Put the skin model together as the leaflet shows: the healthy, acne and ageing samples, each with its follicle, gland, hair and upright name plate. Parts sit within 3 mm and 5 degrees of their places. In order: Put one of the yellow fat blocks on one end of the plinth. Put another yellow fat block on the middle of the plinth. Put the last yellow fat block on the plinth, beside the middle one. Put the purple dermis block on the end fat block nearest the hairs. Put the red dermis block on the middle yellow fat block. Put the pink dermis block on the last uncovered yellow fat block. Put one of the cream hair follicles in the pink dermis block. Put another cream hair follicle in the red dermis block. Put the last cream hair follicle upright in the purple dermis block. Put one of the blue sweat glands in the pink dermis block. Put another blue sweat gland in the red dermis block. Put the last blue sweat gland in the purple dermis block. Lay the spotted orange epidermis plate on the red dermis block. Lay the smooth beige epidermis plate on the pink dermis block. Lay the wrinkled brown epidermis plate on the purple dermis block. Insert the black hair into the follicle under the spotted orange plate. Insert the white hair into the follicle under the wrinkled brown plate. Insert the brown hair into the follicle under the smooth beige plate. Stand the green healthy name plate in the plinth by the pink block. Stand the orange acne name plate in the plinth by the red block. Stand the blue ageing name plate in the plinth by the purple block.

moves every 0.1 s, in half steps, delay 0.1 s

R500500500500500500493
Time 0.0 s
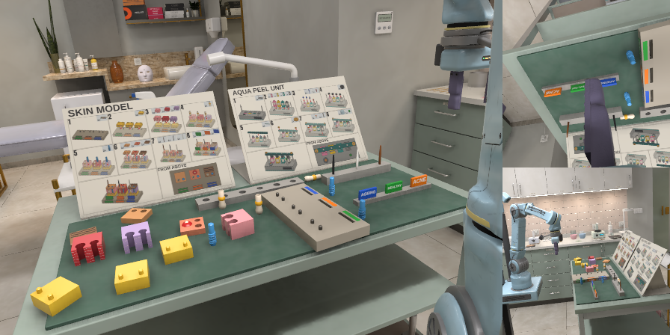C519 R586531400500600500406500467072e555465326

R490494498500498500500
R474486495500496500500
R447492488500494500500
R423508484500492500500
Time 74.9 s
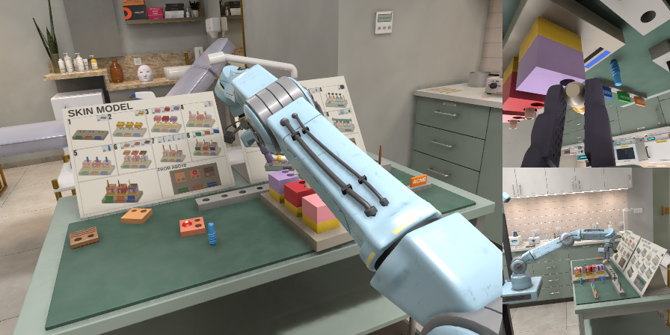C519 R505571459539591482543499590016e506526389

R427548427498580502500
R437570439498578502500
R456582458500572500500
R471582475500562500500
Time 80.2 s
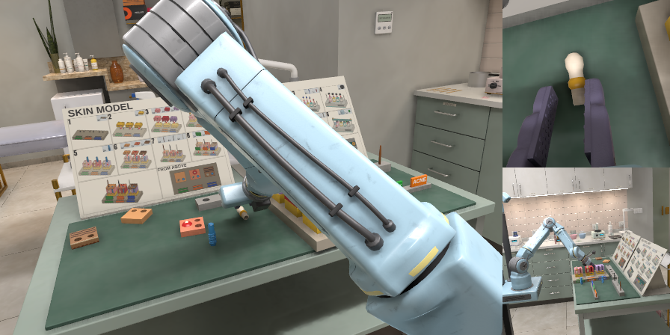C519 R492588438474562574594500533024e475506344

R502500498518500503500
hold
R500502500500500500500
hold
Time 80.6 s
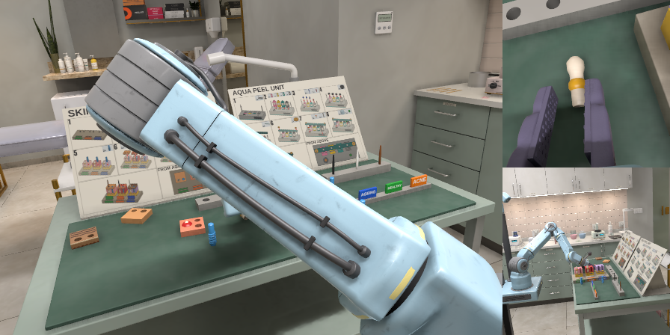C519 R492588437472551581594499533024e471510343

R498512498502500502500
R496530498504498502500
R494536498
R496530498
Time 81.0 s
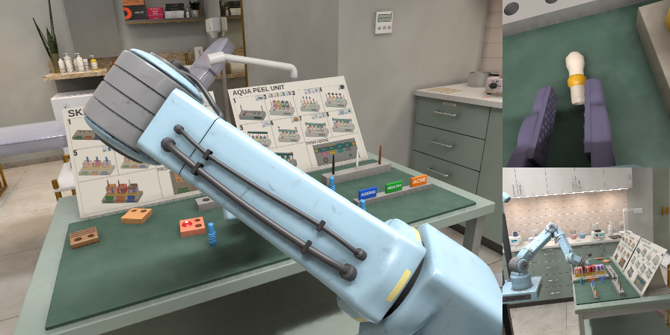C519 R492592437471550582594499533024e468516344

R496518498
hold
hold
R500500500500500500483
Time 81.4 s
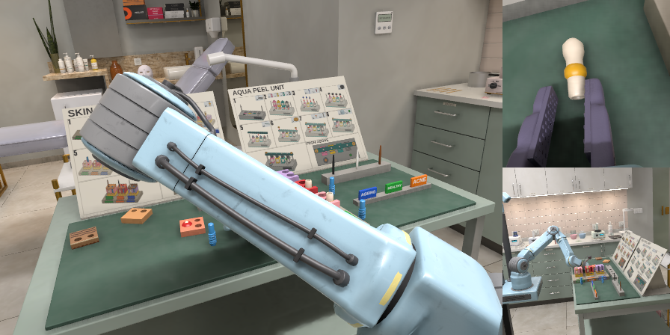C519 R491595437471550582594499533024e467518345

hold
hold
hold
hold
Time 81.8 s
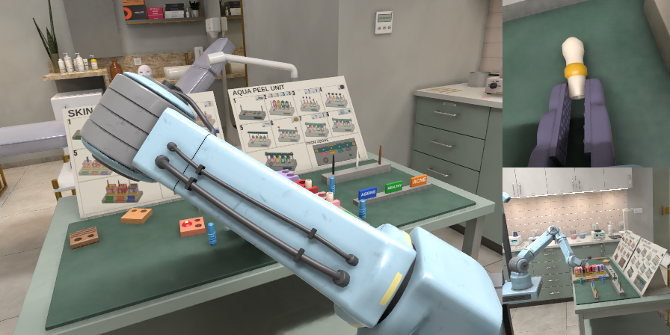C519 R491595437471550582594499533012e467518345

hold
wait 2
R500478500e506484492
R502452502e517460485
R512426509e537434488
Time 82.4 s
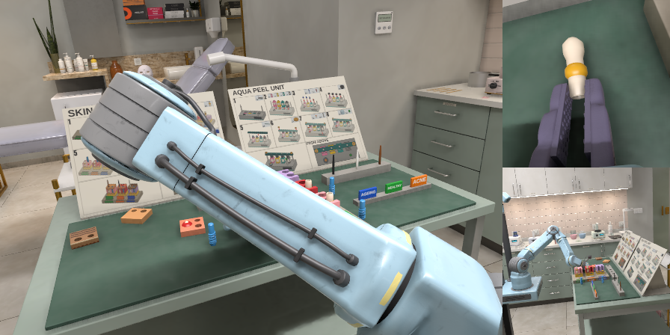C519 R491592437471550582594499533012e468514343

R525414521e554422493
R535416528e560428503
R537428530498498500500e561438511
R529454525486494497500
